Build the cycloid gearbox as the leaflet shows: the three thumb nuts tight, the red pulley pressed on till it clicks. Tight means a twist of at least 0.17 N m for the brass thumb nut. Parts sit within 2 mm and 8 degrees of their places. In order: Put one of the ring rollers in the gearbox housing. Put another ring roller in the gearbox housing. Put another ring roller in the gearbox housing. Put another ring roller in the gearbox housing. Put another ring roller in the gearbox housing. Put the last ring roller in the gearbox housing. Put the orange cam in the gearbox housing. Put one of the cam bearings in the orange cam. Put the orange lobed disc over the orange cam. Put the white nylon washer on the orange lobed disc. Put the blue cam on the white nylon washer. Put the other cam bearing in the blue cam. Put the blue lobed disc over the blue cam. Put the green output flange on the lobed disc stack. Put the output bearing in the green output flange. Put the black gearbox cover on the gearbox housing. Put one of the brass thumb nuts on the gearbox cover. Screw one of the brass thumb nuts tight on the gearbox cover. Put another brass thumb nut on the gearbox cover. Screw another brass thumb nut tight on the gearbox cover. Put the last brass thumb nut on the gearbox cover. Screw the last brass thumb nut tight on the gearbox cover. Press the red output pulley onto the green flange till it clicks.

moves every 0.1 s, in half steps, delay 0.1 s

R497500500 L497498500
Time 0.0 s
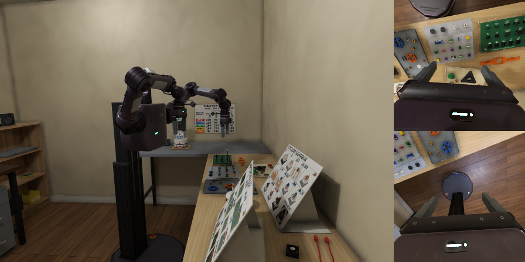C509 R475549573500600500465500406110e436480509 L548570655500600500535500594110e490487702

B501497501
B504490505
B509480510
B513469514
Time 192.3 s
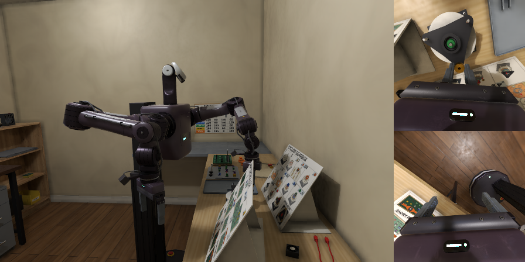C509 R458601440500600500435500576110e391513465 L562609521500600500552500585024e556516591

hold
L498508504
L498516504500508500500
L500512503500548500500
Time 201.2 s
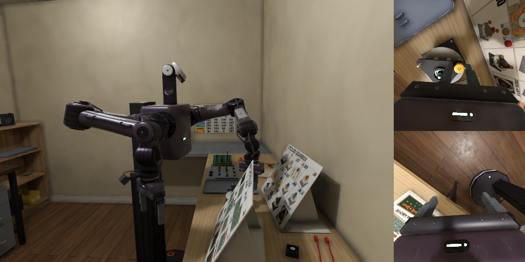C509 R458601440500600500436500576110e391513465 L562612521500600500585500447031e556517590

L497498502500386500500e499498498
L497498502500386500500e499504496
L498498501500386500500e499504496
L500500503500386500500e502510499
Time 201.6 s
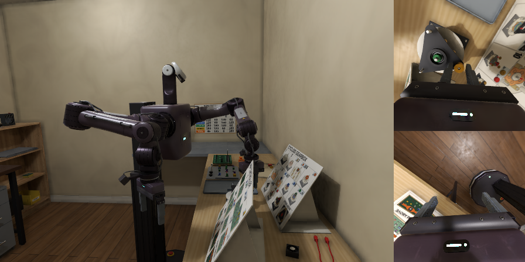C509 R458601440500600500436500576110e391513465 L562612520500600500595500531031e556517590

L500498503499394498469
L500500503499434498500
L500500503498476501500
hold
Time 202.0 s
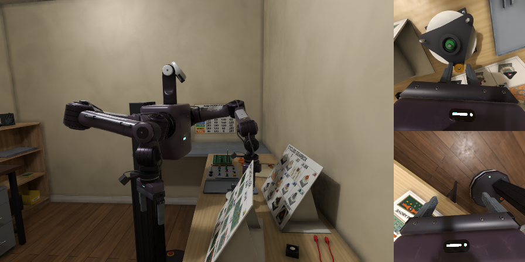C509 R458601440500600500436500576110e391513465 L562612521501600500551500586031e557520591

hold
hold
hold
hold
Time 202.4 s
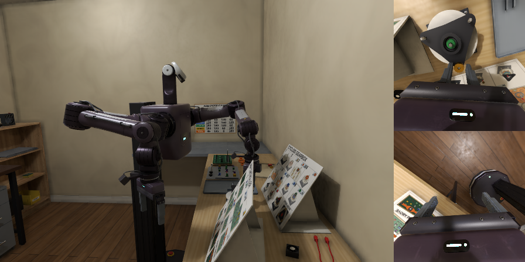C509 R458601440500600500435500576110e391513465 L562612520500600499550500587025e557520591

L498498504502508499500
L498498504502550499500e494482492
L498498504500592500500
L498498504500610500500
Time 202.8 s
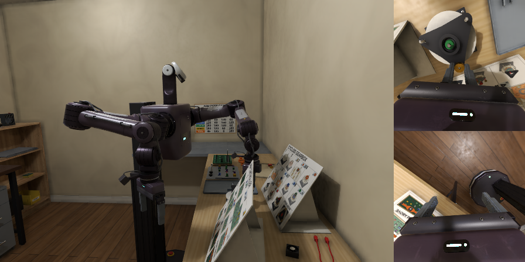C509 R458601440500600500436500576110e391513465 L562612520500600500563500578024e557519591

L498498504502616499500e488466486
L498498504502616499500
L501498504502614499500
L501498504502614499500e484468484
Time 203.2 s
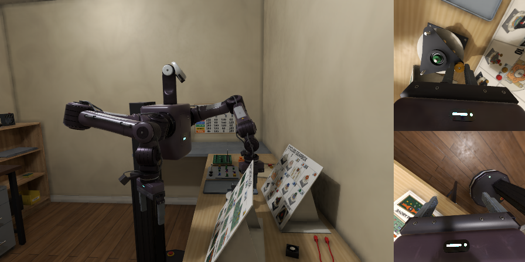C509 R458601440500600500436500576110e391513465 L562612520500600500600500503024e555512589

L501498504499614498500
L501498504499616498500e480464482
L501498504500614497500
L501498504500614497500
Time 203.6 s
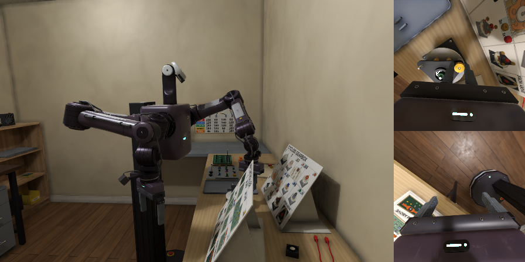C509 R458601440500600500436500576110e391513465 L562612520500600499566500425024e551505586

L502498503500614497500
L502498503500614497500e485484486
L502498503500614497500e494496492
L502498503500614500500e499502496
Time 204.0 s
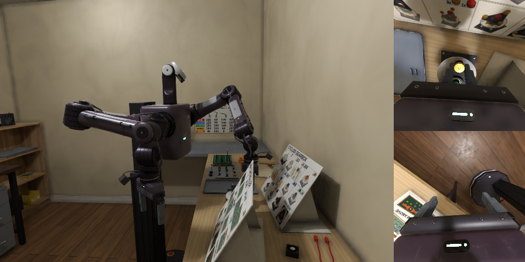C509 R458601440500600500435500576110e391513465 L562612520500600500485500401024e547500583

L501498502500614500515e500504497
L501498502499614498507e498500497
L501498502499606498500e495498493
L501498502499566498500
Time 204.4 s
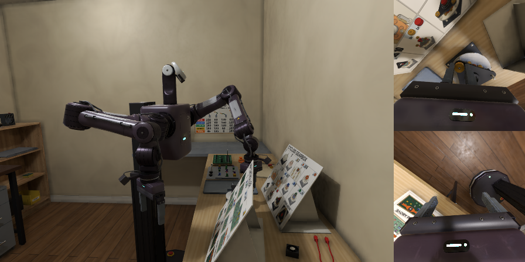C509 R458601440500600500435500576110e391513465 L562612521500600500415500448024e547500583

L498498501500524500500
hold
hold
hold
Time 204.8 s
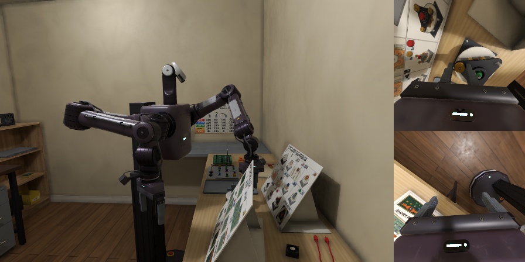C509 R458601440500600500435500576110e391513465 L562612521500600500403500475031e547499583

hold
L500500503500450500500
L498500501500402500500
L498500501499386498500
L498498504499386498500
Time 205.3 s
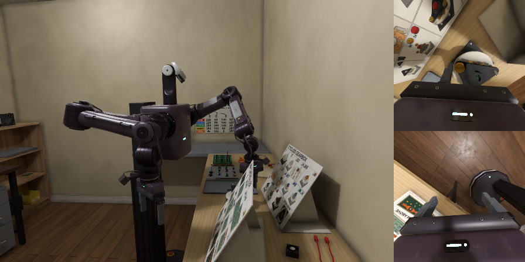C509 R458601440500600500436500576110e391513465 L562612520500600500419500442031e549502584

L498498504498386501500
L498498501498386501500e515532507
L498500501500386500500
L500500503500386500500
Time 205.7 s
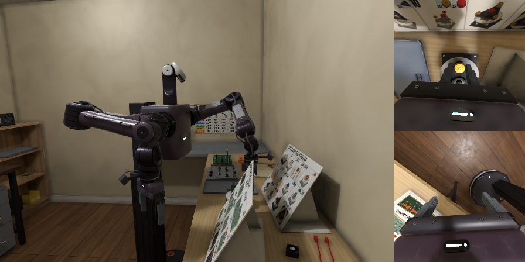C509 R458601440500600500436500576110e391513465 L562612521500600499492499400031e553510588

L500500503500386500500
L500498503500386500500e507528503
L497498502500386500500e502510499
L497498502500386500500e500506497
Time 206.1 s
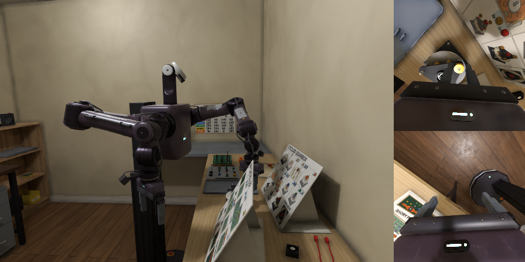C509 R458601440500600500435500576110e391513465 L562612521500600500572500430031e556517590

L498498501500386500500e499502496
L500500503498384501500e499504496
L500498503498384501500e499498498
L500498503500386500500e497492495
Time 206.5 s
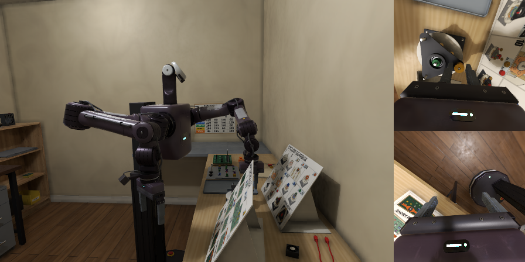C509 R458601440500600500436500576110e391513465 L562612521500600500599500511031e556517590

L498498501500386500500
L497500502500394500469e505520504
L500500503500434500500
L500498503500476500500
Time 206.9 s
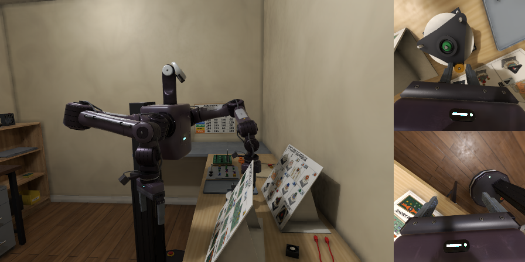C509 R458601440500600500435500576110e391513465 L562612521500600500558500582031e556519591

hold
L500498503500510500500
L500498503500550500500
L500498503499592498500e493474493
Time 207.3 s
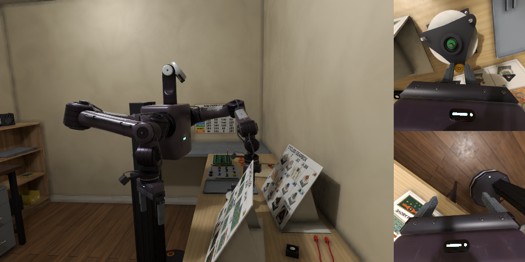C509 R458601440500600500436500576110e391513465 L562612520500600500551500586024e557519590

L500498503500610500500
L500498503500614500500
L500498503500614500500e486466488
L500498503499616498500
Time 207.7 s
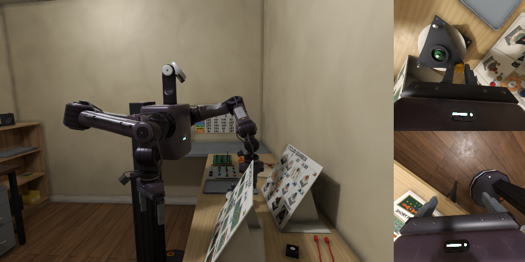C509 R458601440500600500436500576110e391513465 L562612520500600500597500526024e555514589

L500498503500616497500
L500498503500614497500e482466481
L500498503500614497500
L500498503499616498500
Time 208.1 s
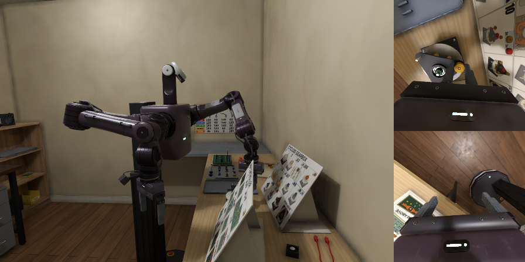C509 R458601440500600500436500576110e391513465 L562612520500600500582500442024e552506586

L500498503500614500500e476468480
L501498504502614499500e481478484
L501498504500614497500e494494495
L500498503499614498500e500502497
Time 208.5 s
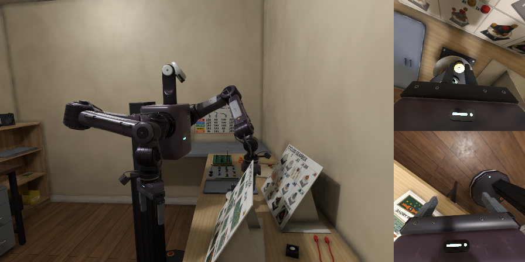C509 R458601440500600500435500576110e391513465 L562612520500600500507500400024e548500583

L500498503500614500500e497498495
L501498502500616500515e497500495
L501498502500616500507e500504497
L501498502500606500500e504508499
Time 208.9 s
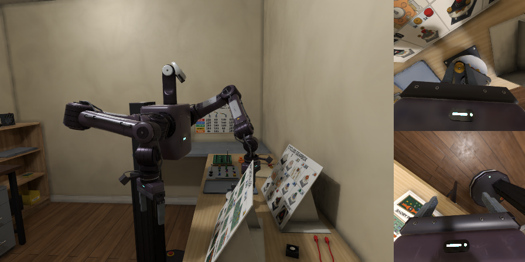C509 R458601440500600500436500576110e391513465 L562612521500600500428500430024e547500583

L500498503499566498500
hold
hold
hold
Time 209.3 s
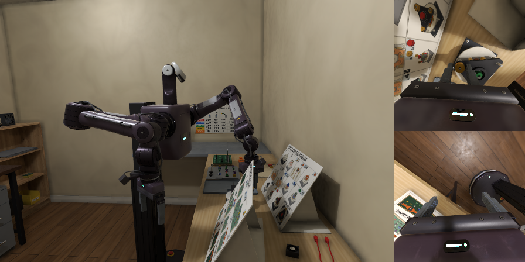C509 R458601440500600500435500576110e391513465 L562612521501600500403500475031e548500584

hold
hold
L500500503500456500500
L500500503500410500500
L500498503500396500500
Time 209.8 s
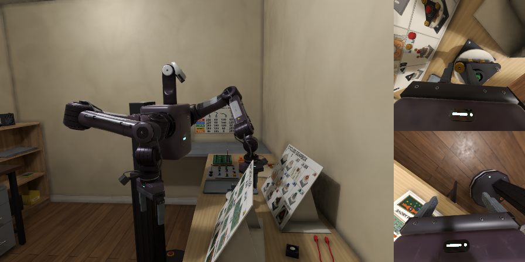C509 R458601440500600500436500576110e391513465 L562612521500600500412500453031e548501584

L498498501500396500500
L498498501500394500500
L498498501498394501500
L498500504500396500500
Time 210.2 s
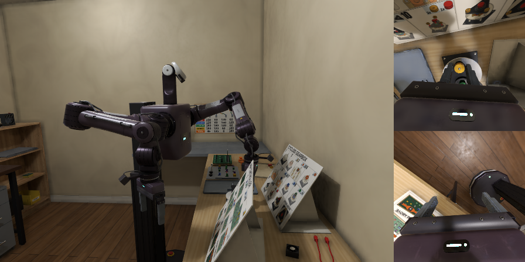C509 R458601440500600500435500576110e391513465 L562612520500600500473500404031e553509587

L498500504500394500500e510530503
L498498501500394500500
L498498501500396500500
L500500503500396500500e503514500
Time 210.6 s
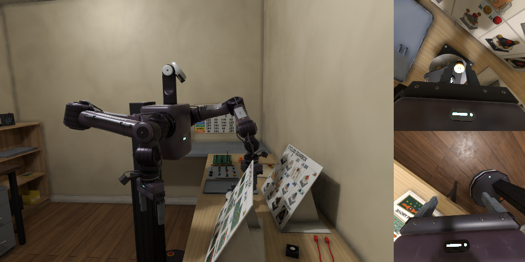C509 R458601440500600500435500576110e391513465 L562612520500600500551500414031e555515590

L500500503500394500500e499504496
L498498501499394498500e499496498
L497498502500394500500e499502496
L500498503500394500500e498500494
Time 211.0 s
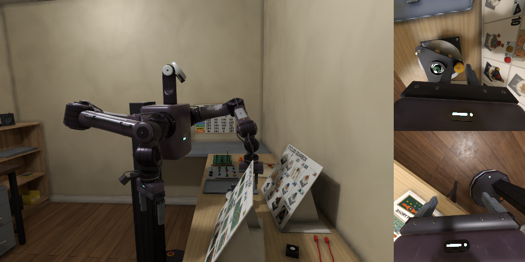C509 R458601440500600500436500576110e391513465 L562612521501600500597499477031e556517590

L500500503500402500469
L500498503500440500500
L500498503498478501500e500500500
hold
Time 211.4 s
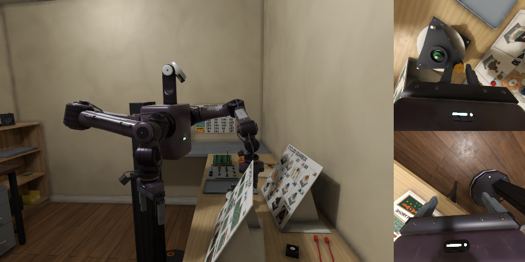C509 R458601440500600500436500576110e391513465 L562612520500600500594500534028e556519590

hold
hold
L500498503499508498500
L500498503499546498500
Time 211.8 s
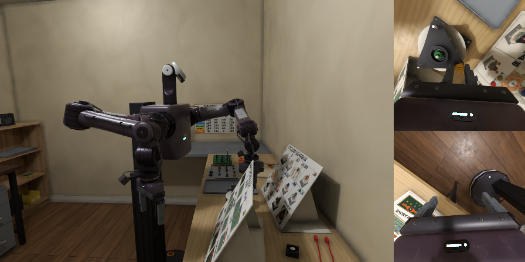C509 R458601440500600500436500576110e391513465 L562612520500600500594500534024e556518590

L500498503502586499500
L500498503502604499500
L500498503500606500500e487468485
L500498503499604498500
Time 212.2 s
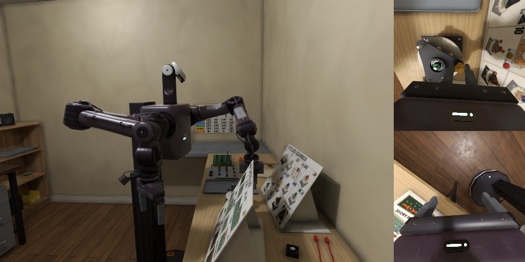C509 R458601440500600500435500576110e391513465 L562612520500600500596500471024e555515589

L500498503499606498500
L500498503500606497500
L500498503500606497500e480466482
L500498503500606500500
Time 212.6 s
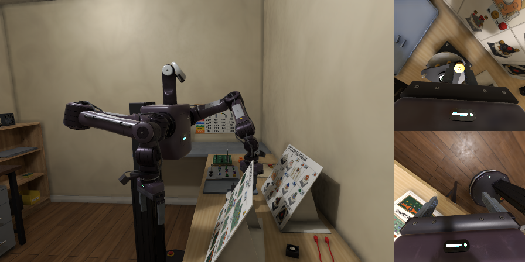C509 R458601440500600500435500576110e391513465 L562612520500600500546500411024e553508587

L500498503500606500500
L500498503499606498500
L500498503499606498500
L500498503500604497500e493492490
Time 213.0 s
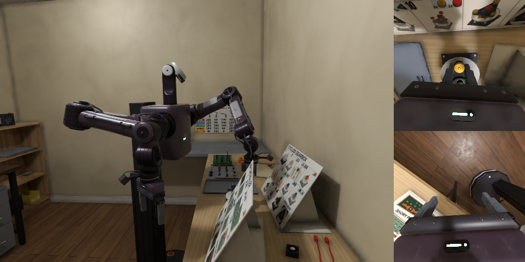C509 R458601440500600500436500576110e391513465 L562612520500600500467500406024e549501584

L500498503500604497514e499502496
L500498503500606500507e499502496
L500498503500600500500e500504497
L500500503500562500500
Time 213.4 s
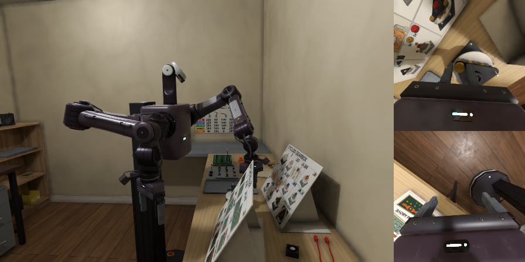C509 R458601440500600500435500576110e391513465 L562612521500600500409500458037e548500583

hold
L498498501500502500500
hold
hold
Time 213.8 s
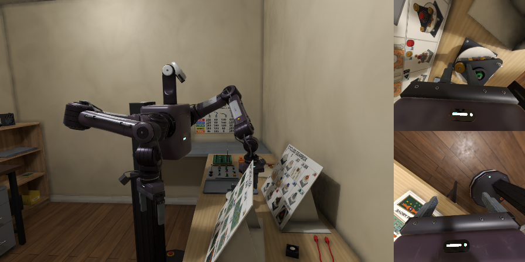C509 R458601440500600500435500576110e391513465 L562612520500600500403500475031e548500583

hold
L500498503500456500500
L500498503500412500500
L500500503500398500500
L498500504500398500500
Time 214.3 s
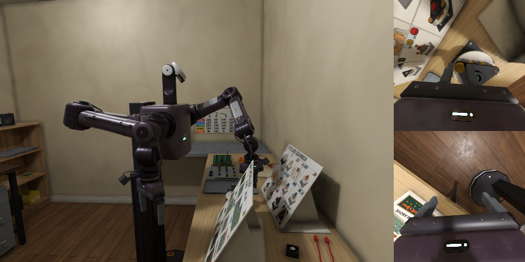C509 R458601440500600500436500576110e391513465 L562612520500600500417500445031e550503585

L497498502499398498500
L498498501499398498500
L498500501500398500500
L500500503498396501500e510528503
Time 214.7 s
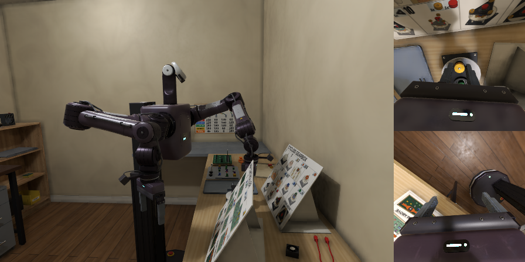C509 R458601440500600500435500576110e391513465 L562612520501600500480500402031e554510588

L500498503498396501500
L498498504500398500500
L498500504500398500500e506524501
L498500501500398500500e500508497
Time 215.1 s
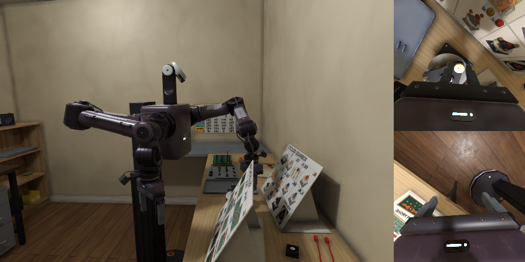C509 R458601440500600500436500576110e391513465 L562612521500600500556500417031e556516590

L498498501500398500500e497498492
L498498501500396500500e498500494
L500498503500396500500e500500500
L500498503498398501500e500502500
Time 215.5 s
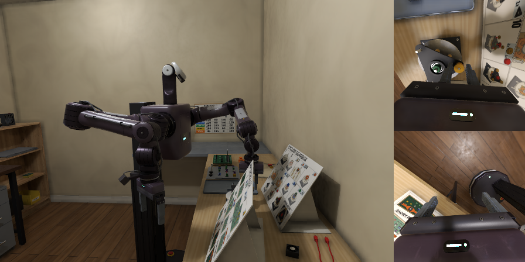C509 R458601440500600500436500576110e391513465 L562612520500600500598500481031e556517590

L500498503498398501500e498496497
L497498502500404500469
L497498502500440500500
hold
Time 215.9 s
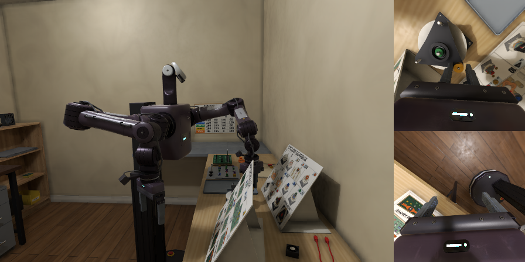C509 R458601440500600500435500576110e391513465 L562612521500600500581500559031e556518590

hold
L500500503500508500500
L500500503500544500500e494482492
L500500503500582500500
